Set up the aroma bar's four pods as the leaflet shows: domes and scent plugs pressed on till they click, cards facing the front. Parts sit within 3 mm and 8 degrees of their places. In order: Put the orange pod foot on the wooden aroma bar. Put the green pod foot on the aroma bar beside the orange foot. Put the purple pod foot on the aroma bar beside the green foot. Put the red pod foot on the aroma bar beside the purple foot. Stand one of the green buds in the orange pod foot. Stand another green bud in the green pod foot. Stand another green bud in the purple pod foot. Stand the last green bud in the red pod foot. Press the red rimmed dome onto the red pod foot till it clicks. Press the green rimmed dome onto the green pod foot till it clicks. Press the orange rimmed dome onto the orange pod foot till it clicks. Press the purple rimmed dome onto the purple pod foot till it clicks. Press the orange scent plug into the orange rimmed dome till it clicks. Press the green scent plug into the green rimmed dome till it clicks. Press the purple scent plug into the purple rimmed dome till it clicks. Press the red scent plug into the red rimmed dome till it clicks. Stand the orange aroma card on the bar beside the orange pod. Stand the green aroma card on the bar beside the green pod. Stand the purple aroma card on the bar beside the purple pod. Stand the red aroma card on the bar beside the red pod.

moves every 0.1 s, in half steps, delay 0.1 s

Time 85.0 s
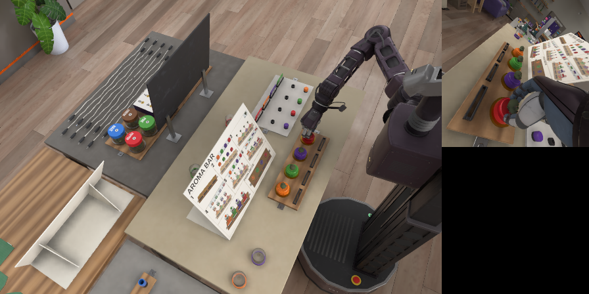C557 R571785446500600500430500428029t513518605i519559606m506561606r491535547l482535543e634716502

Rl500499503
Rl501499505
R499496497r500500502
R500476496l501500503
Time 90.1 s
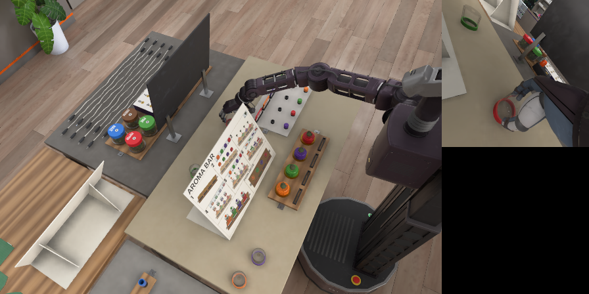C557 R488791474500600500400500498042t513513604i520567605m505568605r491534554l482533549e576729471

Rt503533489i498480496m500482495r500500498l500500498
Rt501525494i499485498m501486497r500500498l500500498
Rt500518496i499489499m501490498r500500498l500500498
Rt500514498i499492499m500492499r500500498
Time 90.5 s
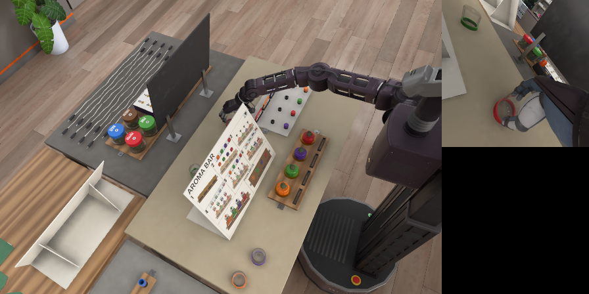C557 R488791474500600500400500498042t513513605i520567605m505568605r492534552l482533546e576729471

R506486496t500509499i499494500m500495500r500500498l500501498
R514464493t501507499i499495499m500496499r500501498
R536450484500492500500t501507499e535446548
R567450474500480500500t501512499i499494500m500494499r500501499l500501500
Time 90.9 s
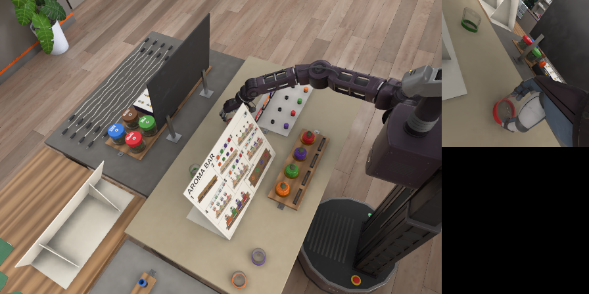C557 R489788474500600500400500498044t512511605i520567605m506568606r492534549l482534544e577726474

R594460465500472500500t501519497i499491499m500491498
R605468461498472499500t502529493i499486498m499487497
R606474459499472497500t503530492i499485497m499486496r500501499l500500499e581464554
R604476458499470497500t503528493e574472544
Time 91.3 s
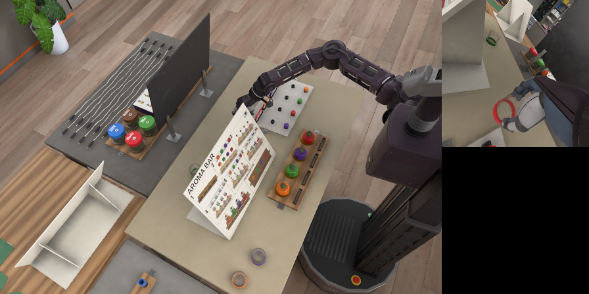C557 R506779468499600500402499482043t513512604i520566605m505567605r492535548l482535544e591715488

R606478457499470497500t502525495i498487498m500487497e581476540
R606476459499470497500t502522496i499489499m500489498r500501499
R606478459499470497500t501518497i499491499m500492498l500501500
R603476460498470499500t501513498i499493499m500494499
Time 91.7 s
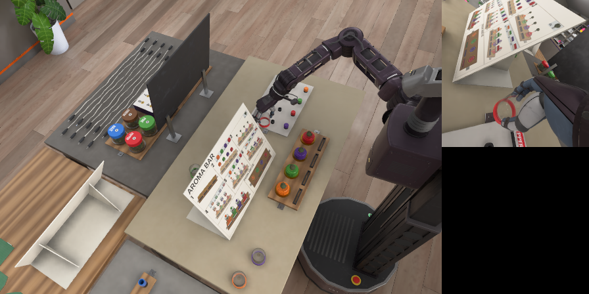C557 R528775461500600500407500462043t513512605i520566605m505567605r492536547l482535543e607710496

R606478459499470497500t500510499i499494499m500495499e577494521
R606478459501472498500t500509499i499495499m501496499e576492516
R606480459501470498500t501514498i499493499m500494499e576498512
R606482459499470497500t501521496i499490499m500491498e579506511
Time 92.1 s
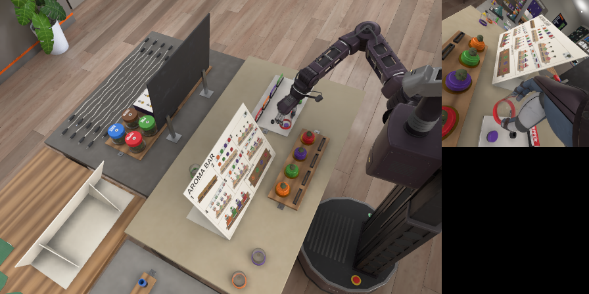C557 R549770454499600501417500445044t513511605i520567605m505567605r492537547l481535543e622709501

R595496463499472497500t502526494i499487498m500488497e565510507
R576520470498478499500t502527494
R550540479499486497500t502525495
R523544489t502523495i499488498m500489497
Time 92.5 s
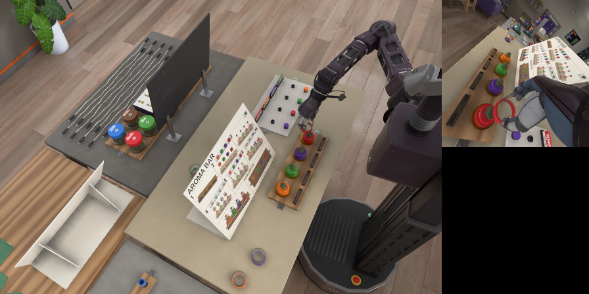C557 R568770447499600500428500430042t513512604i520567605m505567605r492537547l481535543e636711502

R504534495t501521496i499489498
R499518497t501518497i499491499m500491498
Rt501516498i499492499m500493499
Rt501515498
